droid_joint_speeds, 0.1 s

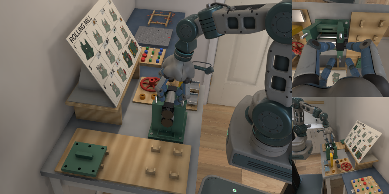R joints -92 112 2 118 -10 52 -70, 393 82 185, 17 5 -98, 53 84 13, 52, tips 0 -35 157, 35 0 157, 0 36 158, -36 0 157. Torso joints 591. Base. Camera 156 875 849, 30 -71 -63, -92 -39 0

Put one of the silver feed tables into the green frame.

[-0.01, 0.01, -0.01, 0.01, 0.00, 0.00, 0.00, 0.68, 0.000, 0.000, 0.000, 0.000, 0.000, 0.000, 0.000, 0.000, 0.000, 0.000, 0.000, 0.000, 0.000, 0.000, 0.000, 0.00]
